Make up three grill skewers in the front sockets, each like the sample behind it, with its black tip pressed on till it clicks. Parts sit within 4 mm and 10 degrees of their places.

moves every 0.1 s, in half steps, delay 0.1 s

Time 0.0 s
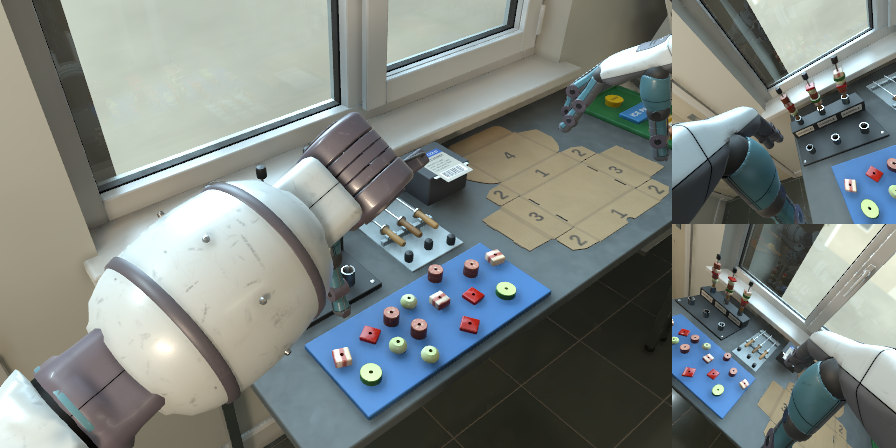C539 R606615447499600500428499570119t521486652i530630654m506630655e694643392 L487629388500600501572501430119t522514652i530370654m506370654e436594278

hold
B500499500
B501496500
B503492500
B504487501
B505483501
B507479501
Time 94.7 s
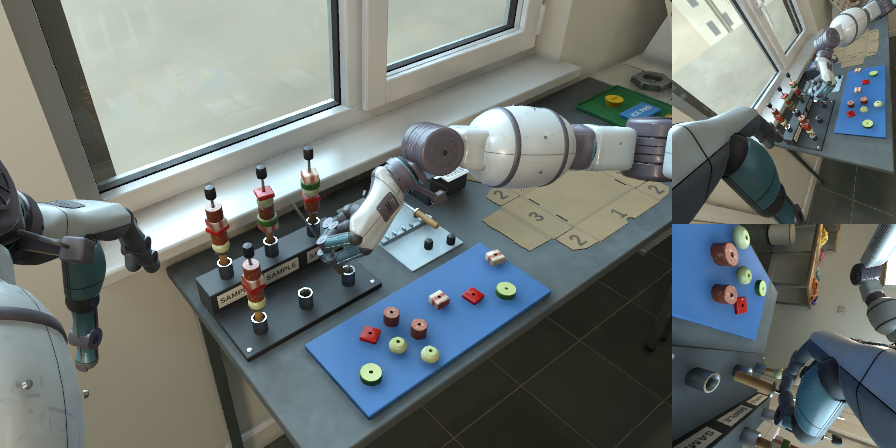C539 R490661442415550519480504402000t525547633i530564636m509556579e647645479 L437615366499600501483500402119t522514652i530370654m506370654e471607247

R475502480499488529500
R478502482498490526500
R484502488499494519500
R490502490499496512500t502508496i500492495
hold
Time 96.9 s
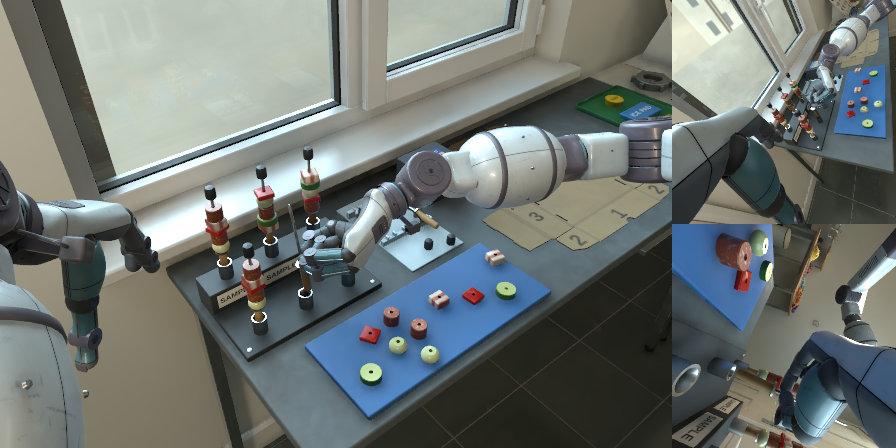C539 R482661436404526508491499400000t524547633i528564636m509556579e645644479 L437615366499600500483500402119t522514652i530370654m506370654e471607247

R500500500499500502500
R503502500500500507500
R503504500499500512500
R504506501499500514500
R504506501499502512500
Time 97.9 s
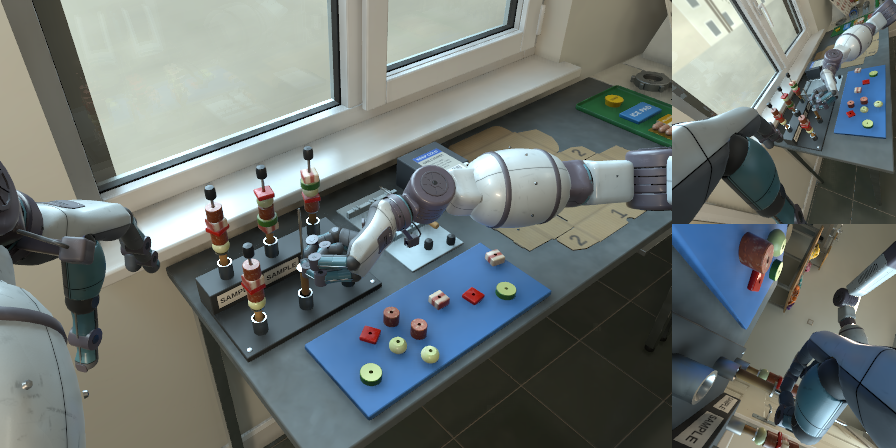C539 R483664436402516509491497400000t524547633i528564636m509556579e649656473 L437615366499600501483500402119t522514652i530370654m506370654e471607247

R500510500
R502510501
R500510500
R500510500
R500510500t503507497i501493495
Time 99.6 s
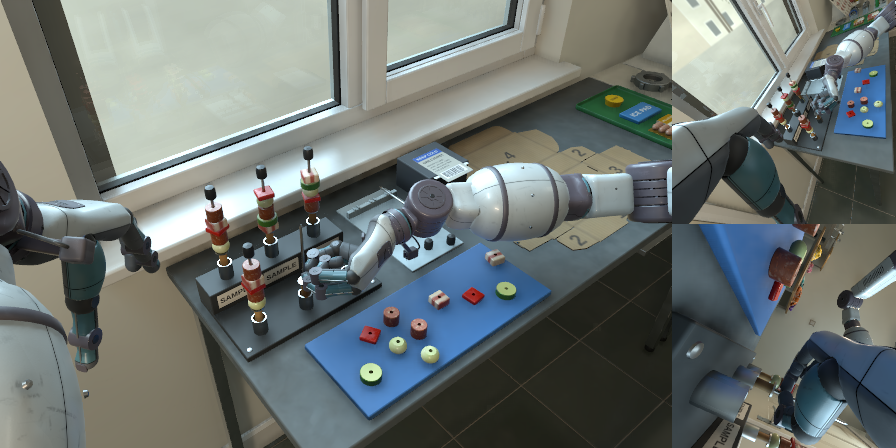C539 R483671436402516509491497400000t525546633i528564636m509555579e650661469 L437615366499600501483500402119t522514652i530370654m506370654e471607247

R503500500t500499500
R508500499t500497500i499505500m500499504
R523500499t500494500i499509500m500500507
R538502503497500498500t500491500i499511500m500500507
R546502511486504495500t500490500i499511500m500500507e546494504
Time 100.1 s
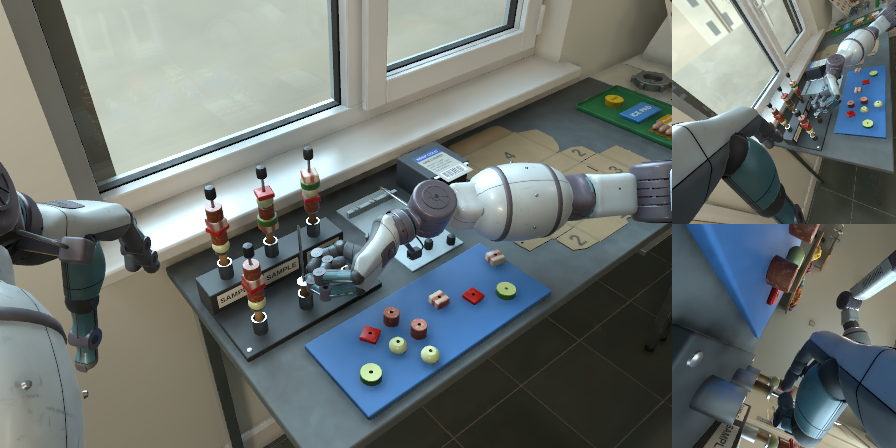C539 R486671436402516509491497400000t525543633i527570636m509554583e652660469 L437615366499600501483500402119t522514652i530370654m506370654e471607247

R545502516476508492500t500489500i499511500m500499506
R546506521469510488500t499489500i498511499m500500505
R547504524468510487500t499489503i498510500
R547506527469510485500t498491506i498509502
R547506527469508485500t499495504i499506502e548480505
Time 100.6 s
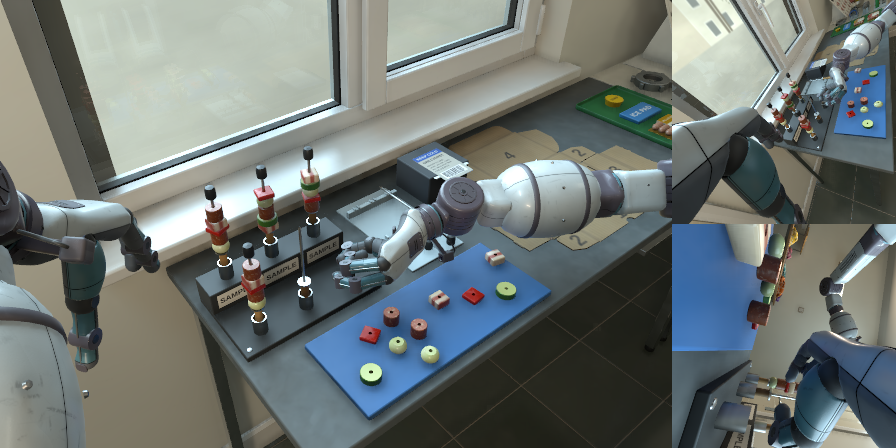C539 R499672440404527511482477404025t524526634i525588635m509554592e666659470 L437615366499600501483500402119t522514652i530370654m506370654e471607247

R547506527467506484500t500499500
R549506528468506482500t501501497
R550506526470504481500
R550506526469504478500
R549506528470504476500
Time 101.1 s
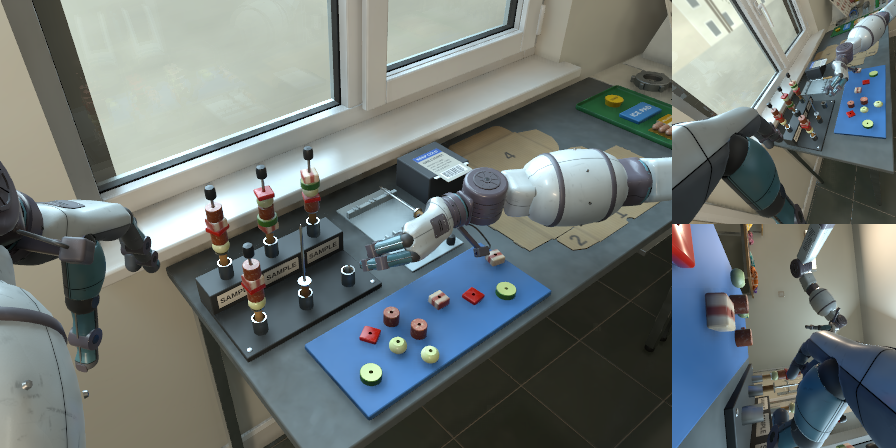C539 R512675447411545507470453417031t524522636i524594637m509555593e679652471 L437615366499600501483500402119t522514652i530370654m506370654e471607247

R551506529473502476500e537466507
R552508528474502474500e536462509
R551508525476502472500e531448515
R552506523477502471500e528440520
R551504522479502470500e523438519
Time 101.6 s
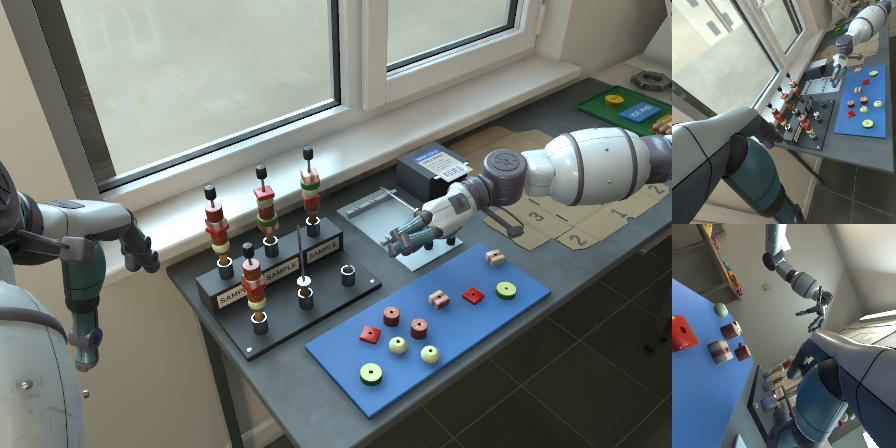C539 R527677454424565495455442432031t524523635i524594637m509555593e689641474 L437615366499600501483500402119t522514652i530370654m506370654e471607247

R552504518481500469500
R552502518483500465500
R552504513484502464500
R551502512486502465500
R551502508489502465500
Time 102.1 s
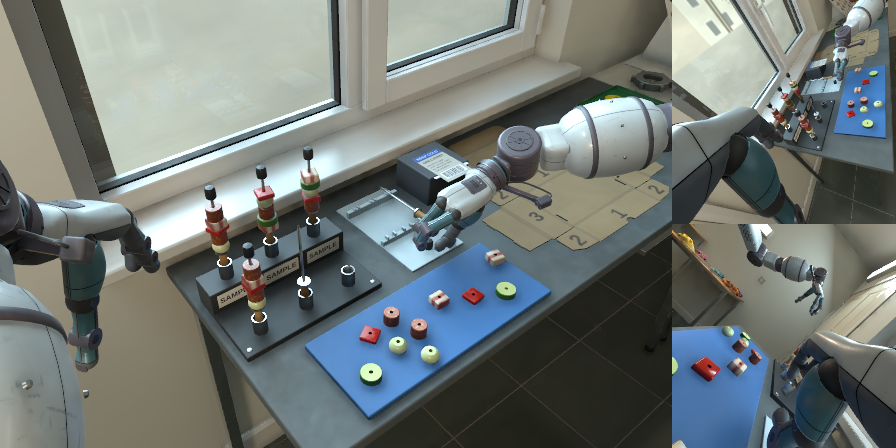C539 R542679458446583483437447443031t524523635i524594637m509555593e695625478 L437615366499600500483500402119t522514652i530370654m506370654e471607247

R550502506490504463500
R551502505490506463500
R549500504491506464500
R549500504493506463500
R548502505493506463500
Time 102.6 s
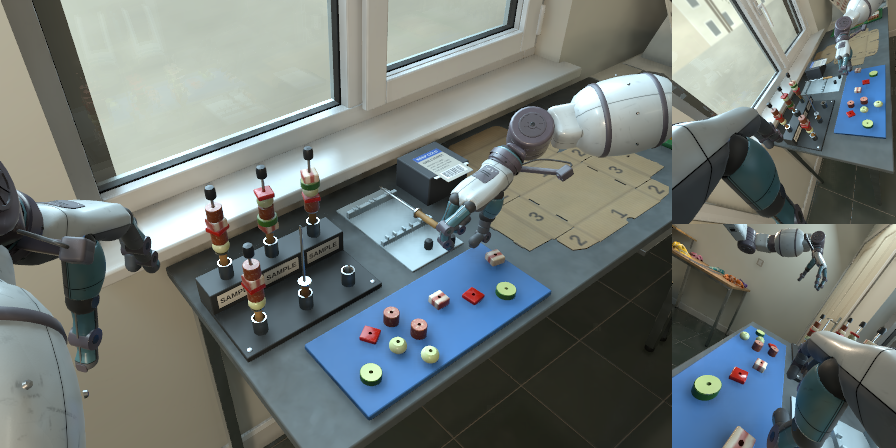C539 R558680459475594475420465451031t524523635i524594637m509555593e699615479 L437615366499600500483500402119t522514652i530370654m506370654e471607247

R547504507494506464500e502474504
R545504506494508464500
R540504507496508468500
R534508507497506473500
R523506506497506480500
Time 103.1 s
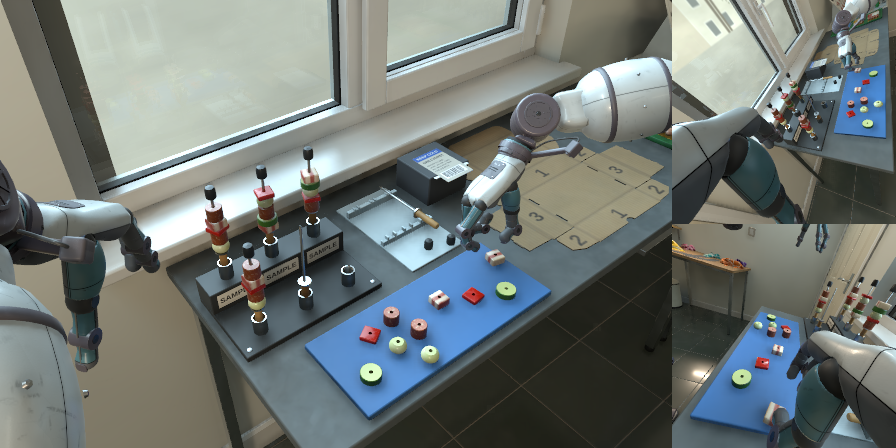C539 R571681461504595470409491459031t524523635i524594637m509555593e700609480 L437615366499600501483500402119t522514652i530370654m506370654e471607247

R514504505498504486500
hold
hold
hold
R500500500
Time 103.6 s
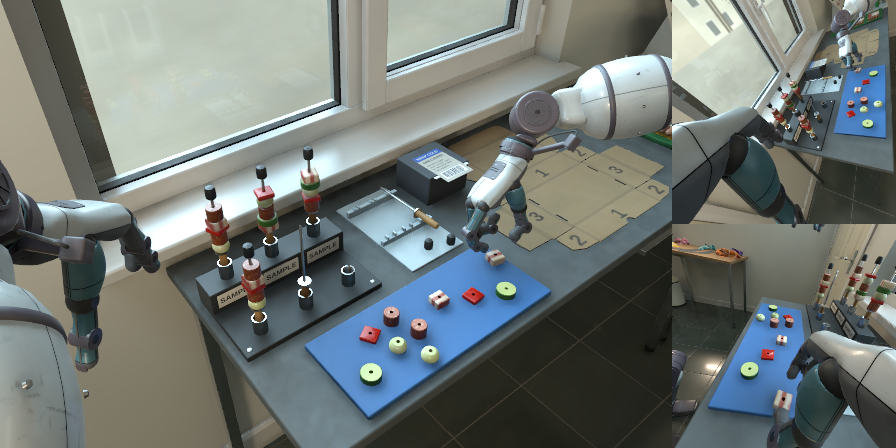C539 R575682462513594468408500462031t524523635i524594637m509555593e700608480 L437615366499600501483500402119t522514652i530370654m506370654e471607247

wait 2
R497514498t500503498i500497498
R494526495t500505498i501495498
R494536495
R495536496i500496500
R497530498i501495500
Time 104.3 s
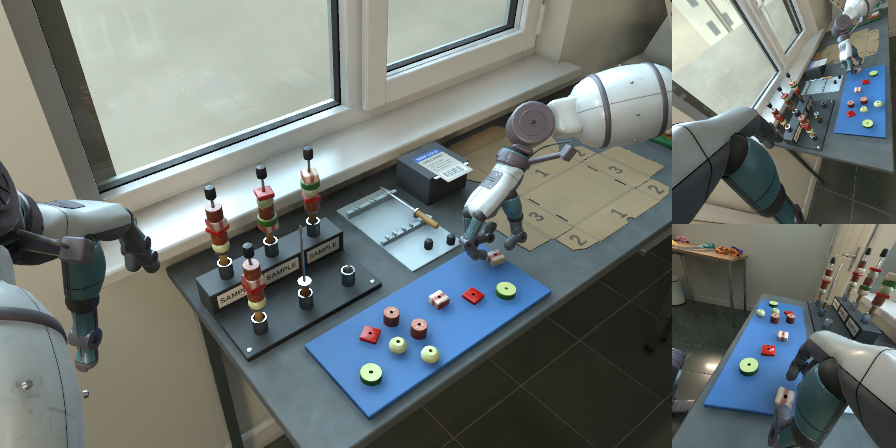C539 R574688461513594468408500462024t524527633i525589635m509555593e698610481 L437615366499600500483500402119t522514652i530370654m506370654e471607247

R498520499t501502500i501495500
Rt501504500i501495500
R500502500t500504500i500495500
Rt500504500i500495500
Rt500503500i501495500
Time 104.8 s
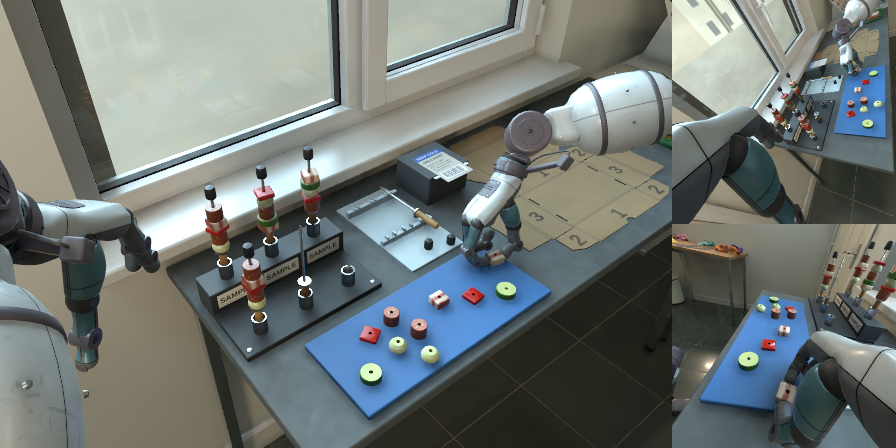C539 R574692461513594468408500462015t524532633i526580635m509555593e697612481 L437615366499600501483500402119t522514652i530370654m506370654e471607247

R500496500t500503500i501495500
R500490500t500499499i500499499
R500472500500502500500t500501499i500498499m500500498
R497456500500504500500t500504498i500497498m500499496e507480500
R479452495500508500500e496482505
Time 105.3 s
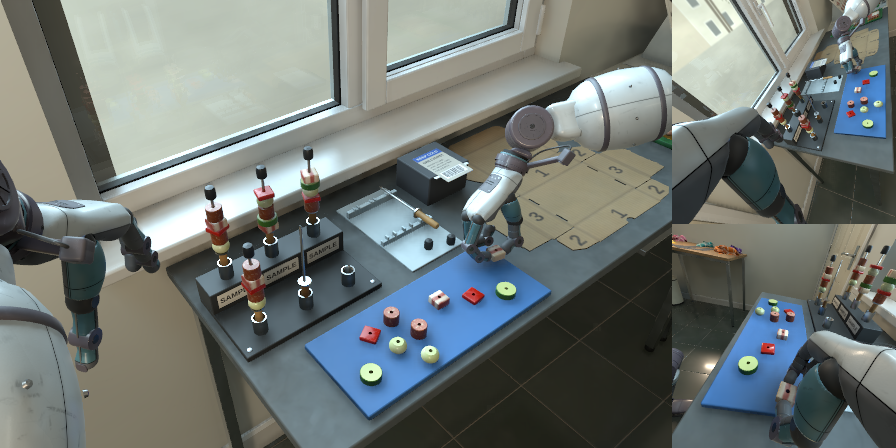C539 R574686461513594468407500463012t525533633i526578635m509554591e698610481 L437615366499600500483500402119t522514652i530370654m506370654e471606247

R455456490500512500500t500505499i501494498m500500496
R432460485500516500500m500500496
R414458479500518500500t500504499m500500496
R405456478500518500500i501494498m500500496
R405456478502520501500e429500520
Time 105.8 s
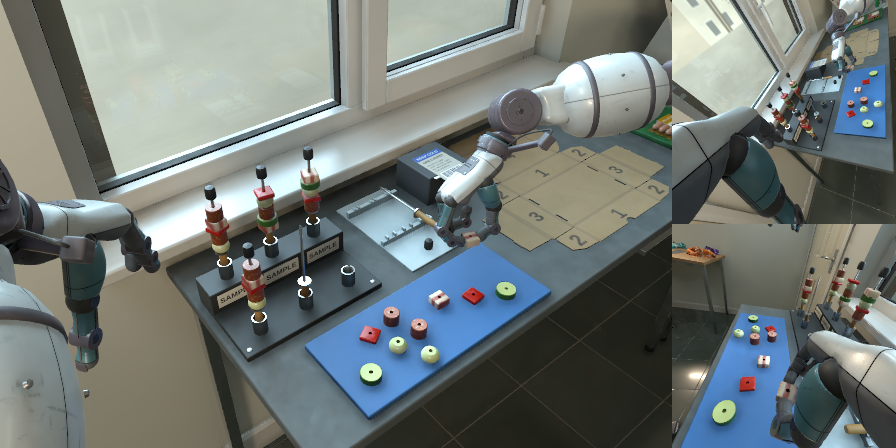C539 R557675457509594467403500475010t524535633i526577635m509554585e690610484 L437615366499600500483500402119t522514652i530370654m506370654e471607247

R406456479502520501500m500500496e432490520
R408456478502520501500
R408456478502520501500
R406456479500520503500m500501498
R406456479500520503500
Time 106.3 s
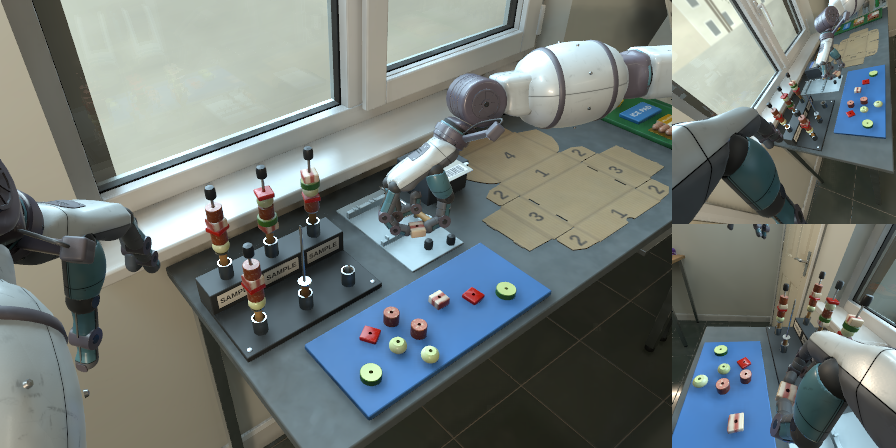C539 R531663451503594466400501493010t524535633i526577635m509554580e670609489 L437615366499600500483500402119t522514652i530370654m506370654e471607248

R406458479500520500500e415484508
R406458476500520500500e412480505
R405458478502520501500e413482501
R405460478502520501500e411484497
R406460479502520501500e411482493
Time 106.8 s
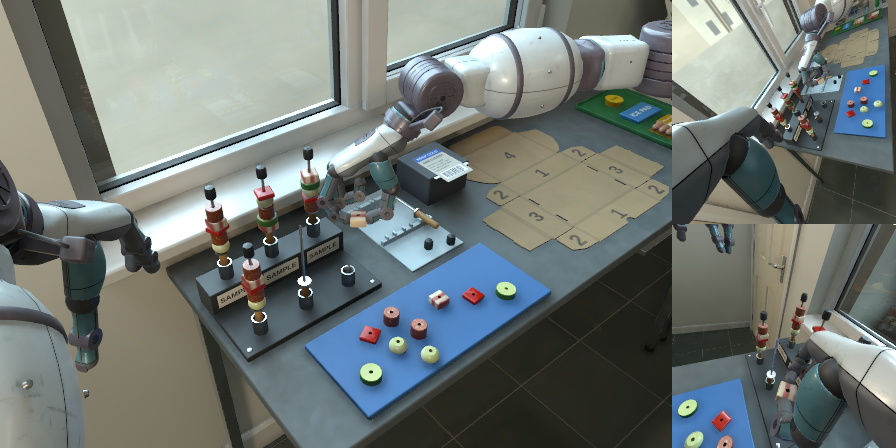C539 R505651445497594465401501512011t524535633i526577635m509555579e646605490 L437615366499600500483500402119t522514652i530370654m506370654e471607248

R417466482502516501500e418482490
R429470486503514502500
R451482489502512501500
R469488492
R487496498500504503500
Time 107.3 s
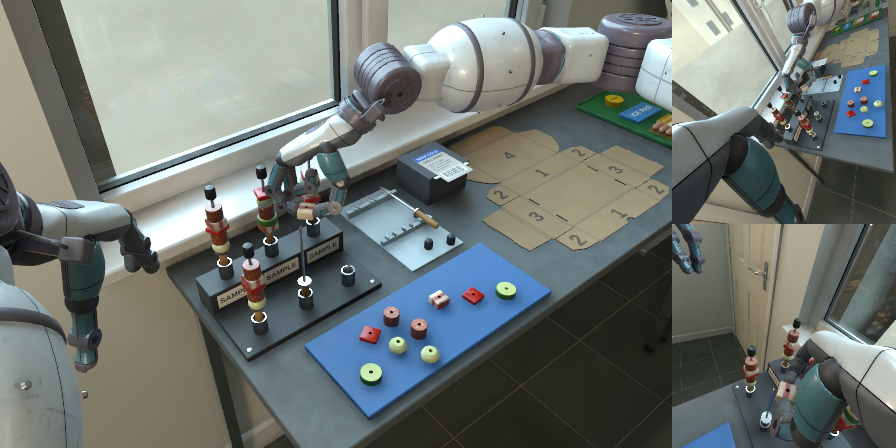C539 R486644441492594467403501525011t524535633i526577635m509555579e626601488 L437615366499600500483500402119t522514652i530370654m506370654e471607247

R497498500
hold
hold
hold
R499502492
R495502484
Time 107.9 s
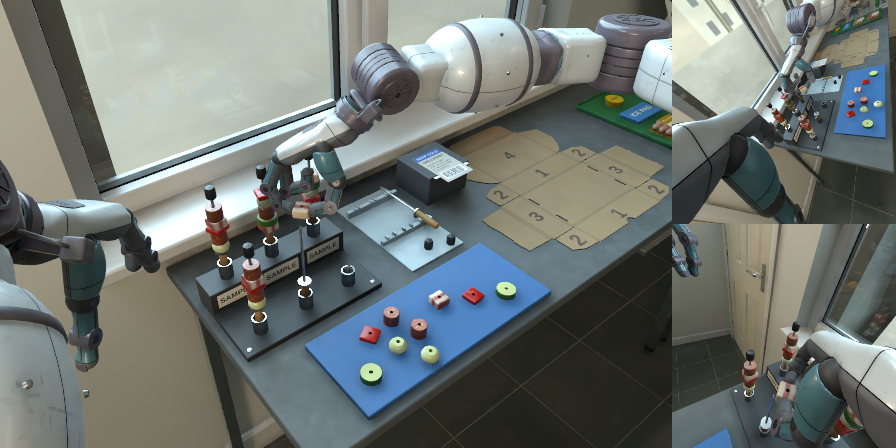C539 R485643441491594467403500526011t524535633i526577635m509555579e624601488 L437615366499600501483500402119t522514652i530370654m506370654e471607247

R495502479
R494502481
R495506486
R497510493
R501516498
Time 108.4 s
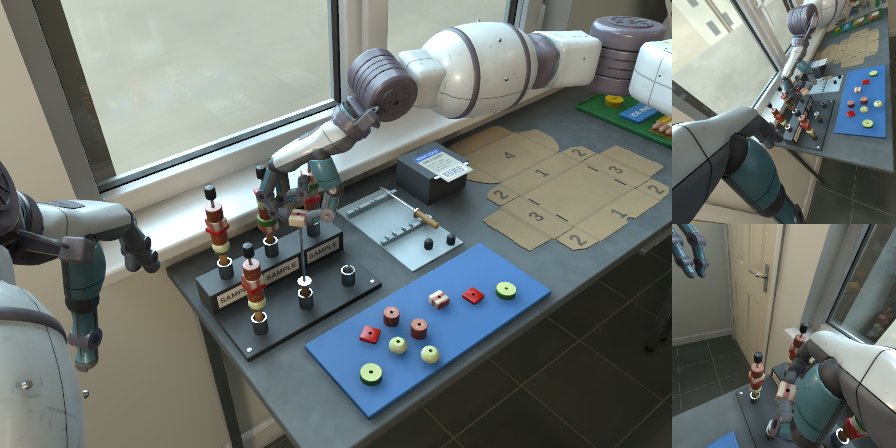C539 R483644436491594467403500526011t524535633i526577635m509555579e622602487 L437615366499600501483500402119t522514652i530370654m506370654e471607247

R502522501
R500538500e503512500
R500558500
R500580500
R500594500e500544493
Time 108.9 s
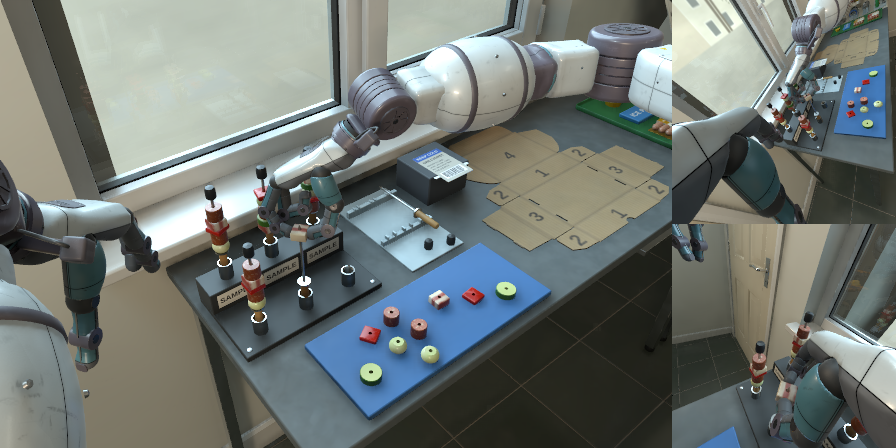C539 R483653436491594467403500526011t524535633i526577635m509555579e622606487 L437615366499600501483500402119t522514652i530370654m506370654e471607247

R500592500e500540493
R500578500
R500558500
R500534500500500500500
R501516498
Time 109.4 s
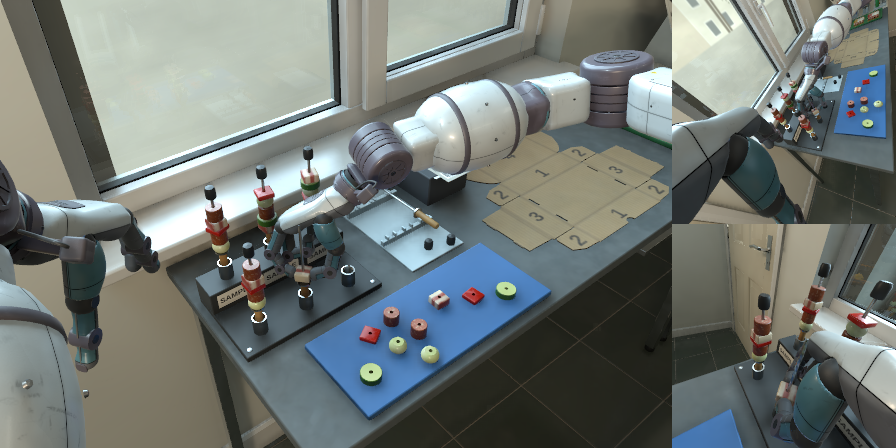C539 R483675436491594467403500526011t524535633i526577635m509555579e622616485 L437615366499600500483500402119t522514652i530370654m506370654e471606247

hold
hold
hold
R500502500t501503499i501495498m500501500
Rt500501500i500498500m500501500
R500500500t500499500i500501500m500499500
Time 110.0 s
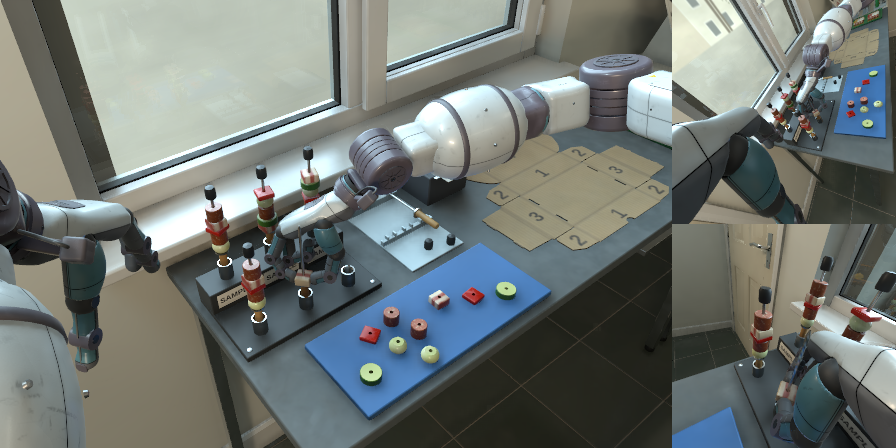C539 R483677436491594467403500526011t525535633i526577635m509555579e622617485 L437615366499600501483500402119t522514652i530370654m506370654e471606247

Rm500499500
Rt500499500i500501500
R500496500t500499500
R500476500t500496500i500503500
R499454502t500492499i499509499m500500504
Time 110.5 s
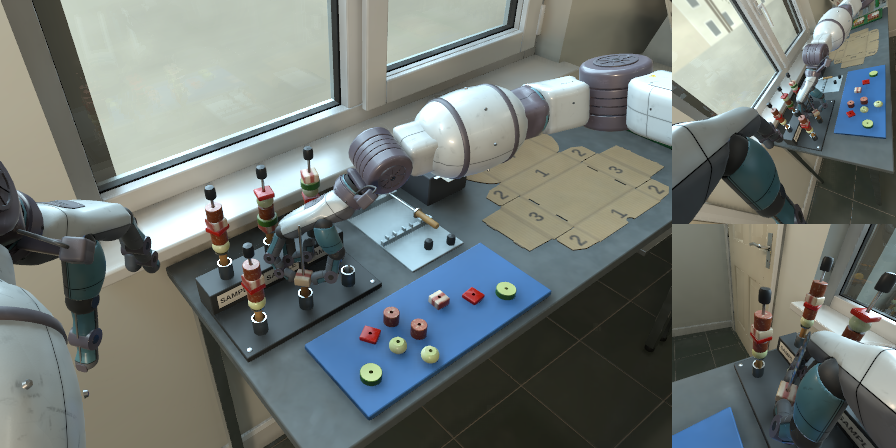C539 R483676436491594467403500526014t525533633i526580636m509555579e622617485 L437615366499600500483500402119t522514652i530370654m506370654e471606247

R498426503t499489501i498512499m500500507e497458508
R496408505t498491506i498511502m500498509e494448508
R495400504t497491511i497510508m500500508e493446507
R500410493t497496508m500500506
R514434471t499499502
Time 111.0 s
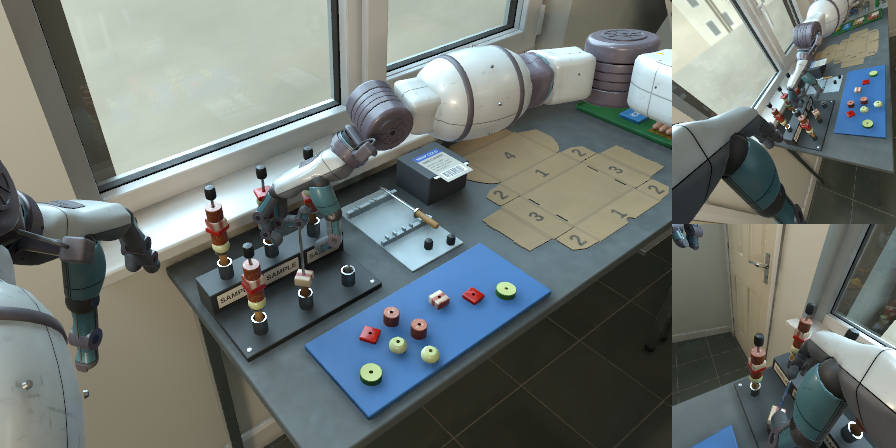C539 R483654437491594467403500526036t522519642i523596641m509554590e622607486 L437615366499600500483500402119t522514652i530370654m506370654e471607247

R527462446t501501499i500500501m500500502
R540492428e506494502
R547518418e509508501
R550546425e508526499
R547568435e510538497
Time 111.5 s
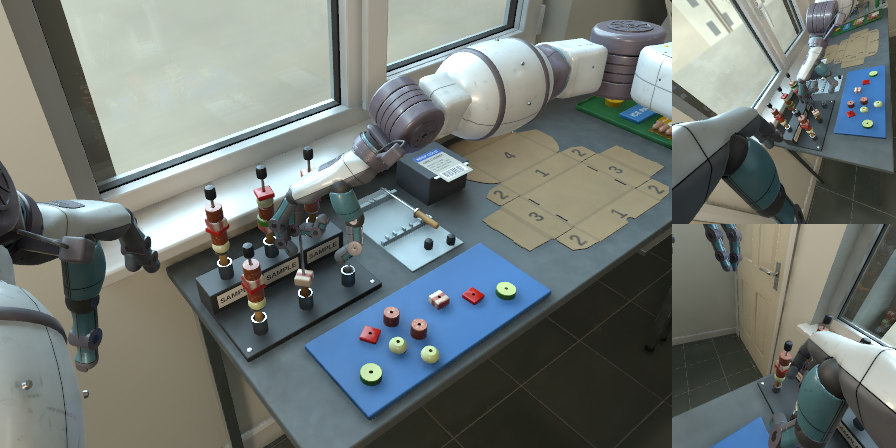C539 R492649419491594467403499526036t523519642i523598643m509554592e623603487 L437615366499600501483500402119t522514652i530370654m506370654e471607247

R544578443
R544578446
R544578446
R543576447e509550491
R540568452e507544490
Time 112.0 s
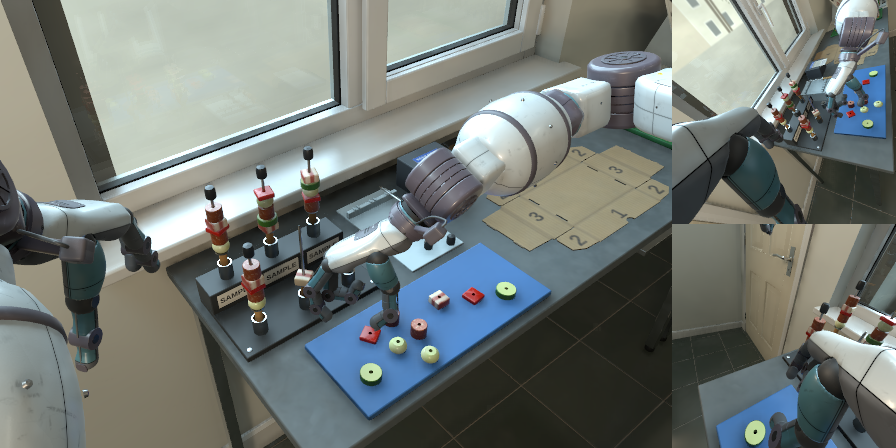C539 R505673403491594467403500526036t523519642i523597643m509554592e627619485 L437615366499600501483500402119t522514652i530370654m506370654e471607247

R532558459e505542489
R523540472
R516526482
R506512492
R502504497
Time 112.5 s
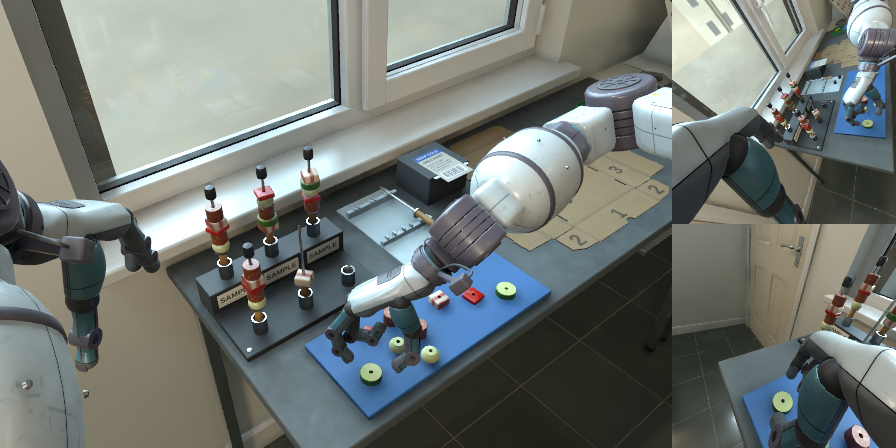C539 R511682396491594467403500526036t523519642i523597643m509554592e628627484 L437615366499600501483500402119t522514652i530370654m506370654e471607247

hold
hold
hold
R496512502t501503494i501496494
R492526504t501505492i502495492
R493534503i501496494
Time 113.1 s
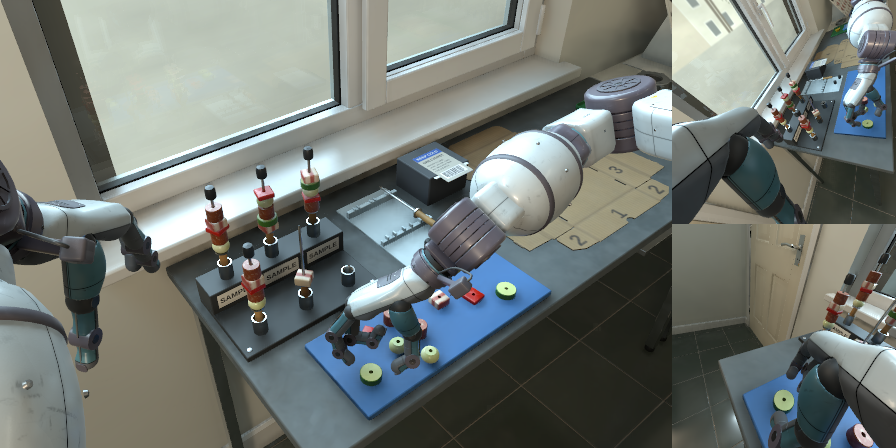C539 R510684396491594467403500526033t523521638i524594639m509554592e628628483 L437615366499600501483500402119t522514652i530370654m506370654e471607247

R494536501t501504497i501496498
R497528500t500503499i500496500e498510496
R499518502i501496500
R499508502t500502500i501495500
Rt500503500i501495500
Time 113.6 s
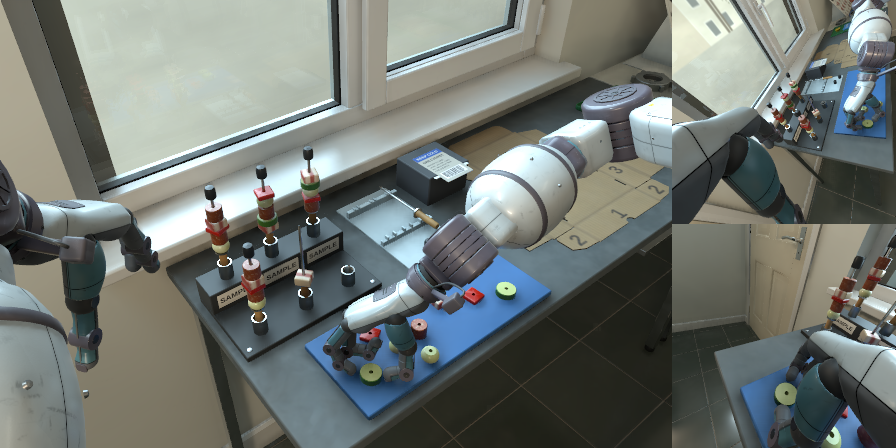C539 R509692396491594467403500526024t524526633i525587636m509554592e628631482 L437615366499600500483500402119t522514652i530370654m506370654e471607248

Rt500505500i500495500
Ri500495500
R500496500t500504500i500495500
R500490500t500499499i500499499
R500474500t501501499i501497498m500500498
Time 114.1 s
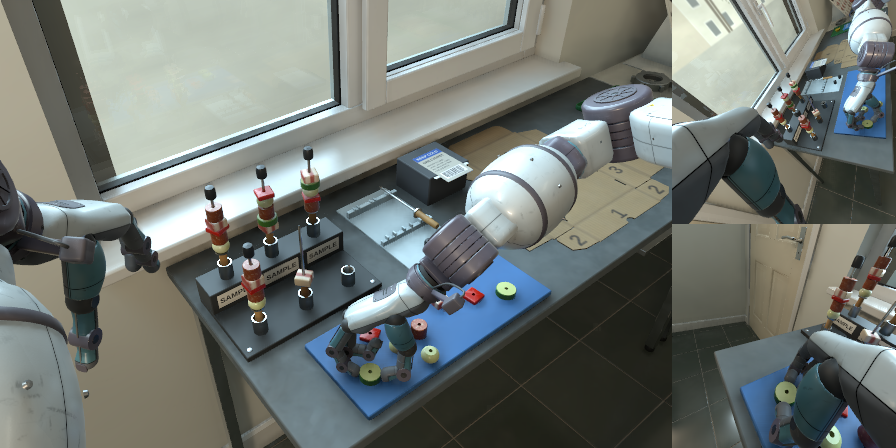C539 R509691396491594467403500526017t524530634i526582636m509554592e628631482 L437615366499600501483500402119t522514652i530370654m506370654e471607248

R499456502t501504498i501496497m500499496
R493442513
R486432527t500505499i501494499m500500496e495448514
R477430542m500500496e497440515
R469428554m500500496e499440514
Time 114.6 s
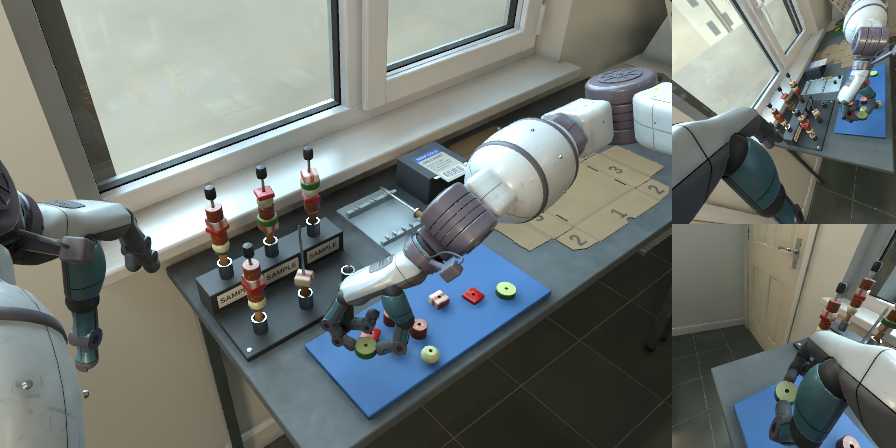C539 R507677400491594467403500526015t524532633i526581635m509554587e627624484 L437615366499600501483500402119t522514652i530370654m506370654e471607247

R468430558i501494498m500500496
R467428560501500498500
R468430561m500500496
R467428560e501454508
R467430560e498452506
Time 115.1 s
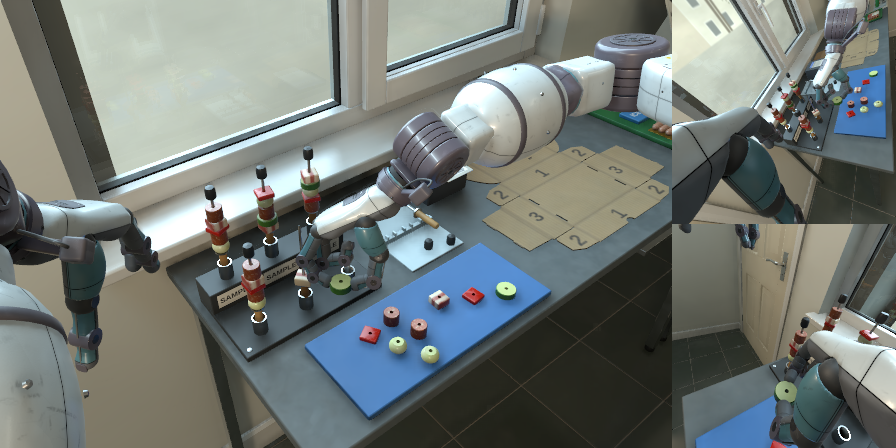C539 R499657416492594467403501526014t524533633i526581636m509554581e627610487 L437615366499600501483500402119t522514652i530370654m506370654e471606247

R465432561m500502498e496456505
R462444566e493468503
R461460571e494480501
R464478567e491490499
R469496559e490498497
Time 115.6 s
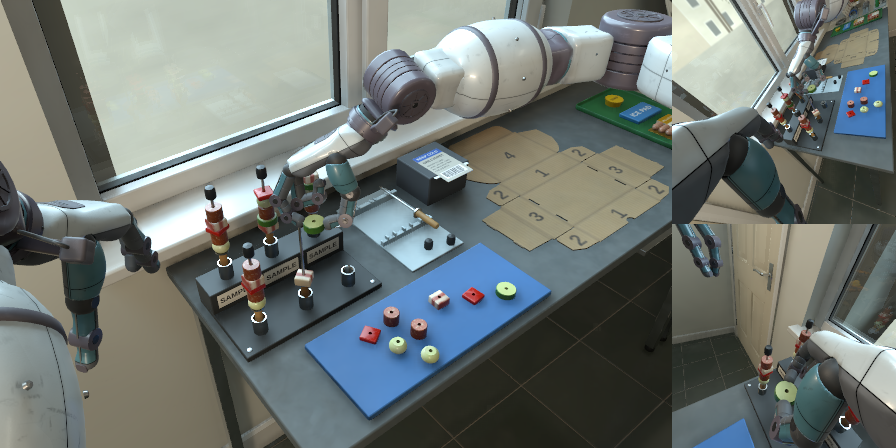C539 R489642434492594467403501526015t524533633i526581636m509555579e626600488 L437615366499600501483500402119t522514652i530370654m506370654e471607247

R478506541e494504498
R487506525e498504499
R495504511e500502500
hold
hold
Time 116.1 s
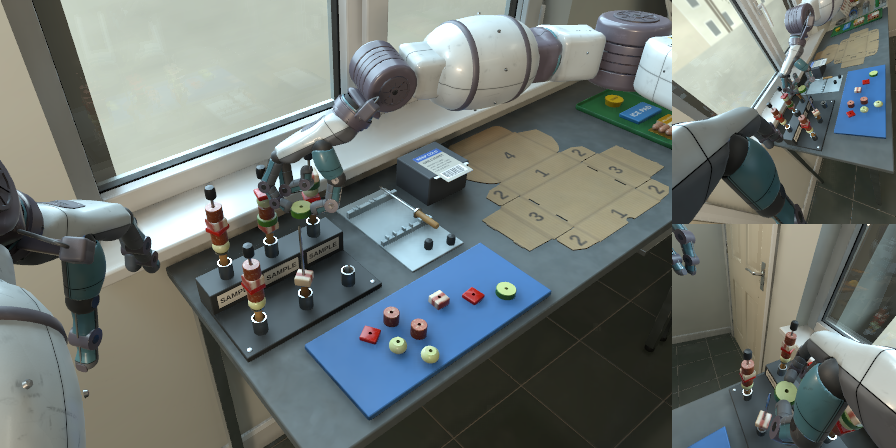C539 R485643442492594467403501526015t524533633i526581636m509556579e624600488 L437615366499600500483500402119t522514652i530370654m506370654e471606247

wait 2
R497500490
R494500481
R493502475
R496504475
R497506483
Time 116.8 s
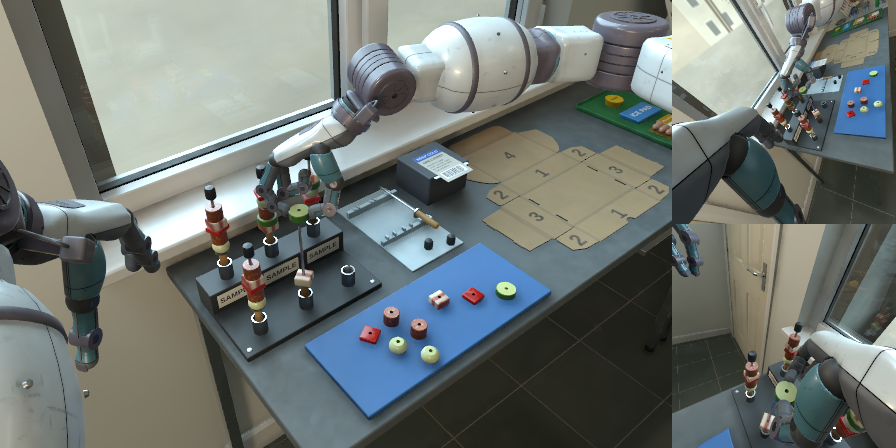C539 R484643439492594467403500526015t524533633i526581636m509556579e622600487 L437615366499600500483500402119t522514652i530370654m506370654e471607247

R499508492
R498514499
R500520500
R502534501
R500550500e501520498
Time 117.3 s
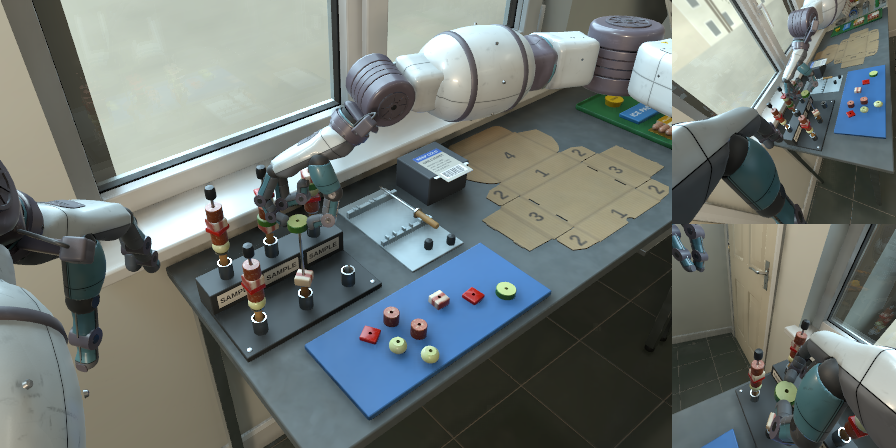C539 R483647436492594467403500526015t524533633i526581636m509556579e621602487 L437615366499600501483500402119t522514652i530370654m506370654e471607247

R500572500e502528497
R500582500e504538495
R503580500e504540495
R503568500e505534496
R500548500e502524497
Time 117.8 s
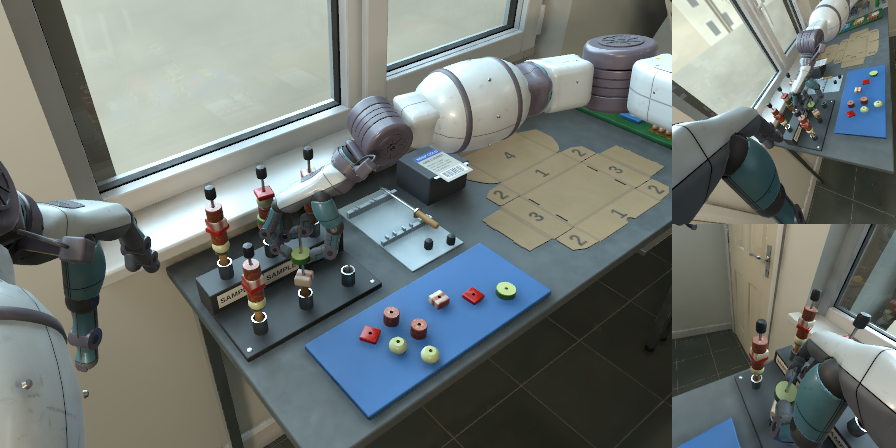C539 R483665436492594467403501526015t524533633i526581636m509556579e622610486 L437615366499600500483500402119t522514652i530370654m506370654e471607247

R498528499e500514497
R500514500
R500504500
hold
hold
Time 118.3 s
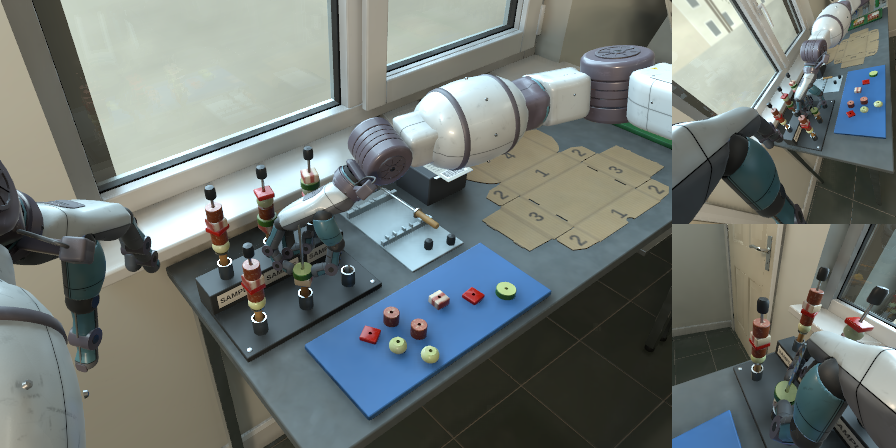C539 R483672437492594467403500526015t524533633i526581636m509556579e622614485 L437615366499600501483500402119t522514652i530370654m506370654e471607247

R500500500t500501499i500497499
Rt500500501i500499500
Rt500499500i500501500
Rt500499500
R500500500t500499500i500501500
R500494500t500498500
